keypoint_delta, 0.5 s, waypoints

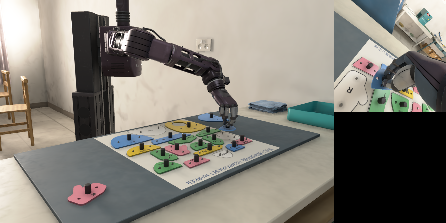R 206 252 910, 0 100 0, 48 0 -88, 8, tips 13 28 104, 20 49 105, 5 48 106, -8 34 52, -18 33 46. Base. Camera 333, 0 23 97, 100 0 0

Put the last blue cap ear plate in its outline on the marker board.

R467514397509499493492499503t501506498i499497499m500497498r500500500l500500500 B500500500
